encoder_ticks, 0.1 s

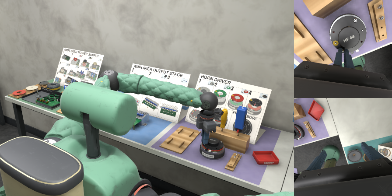R joints 155 65 -132 102 -64 103 -150, 644 -512 336, 0 0 -100, 0 -100 0, 110. L joints 104 21 -96 102 -79 86 -138, 706 -88 78, 0 0 -100, -62 -78 0, 8. Torso joints 452. Camera -435 -539 828, 75 52 -40, 57 -82 0
3806,2790,544,3207,1323,3224,344,110,3226,2286,953,3211,1154,3022,476,8,452

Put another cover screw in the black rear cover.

3806,2790,544,3207,1323,3224,344,110,3222,2286,951,3212,1150,3019,477,5,452
